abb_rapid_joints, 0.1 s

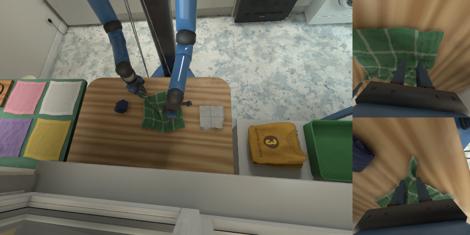R joints -24 -5 105 3 -94 -39, 396 -64 194, 8 10 -99, -89 46 -3, 29. L joints -6 14 82 15 -91 -76, 531 114 195, 5 -26 -96, 99 13 1, 29. Torso joints 718. Base. Camera 812 276 1028, -31 -14 -94, -8 99 -12
T_ROB_R: MoveAbsJ [-23.8,-5.0,105.2,3.1,-93.5,-38.9], vmax, fine, tool0;
T_ROB_R: g_MoveTo 28.9;
T_ROB_L: MoveAbsJ [-5.5,13.9,81.6,14.9,-91.2,-76.0], vmax, fine, tool0;
T_ROB_L: g_MoveTo 29.2;
Set_torso [718.0];
Set_base [0.0,0.0,0.0];

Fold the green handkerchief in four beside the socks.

T_ROB_R: MoveAbsJ [-24.1,-0.5,101.3,2.5,-96.0,-46.5], vmax, fine, tool0;
T_ROB_R: g_MoveTo 30.9;
T_ROB_L: MoveAbsJ [-6.6,11.6,86.1,10.9,-94.7,-75.7], vmax, fine, tool0;
T_ROB_L: g_MoveTo 31.2;
Set_base [0.1,0.2,0.0];
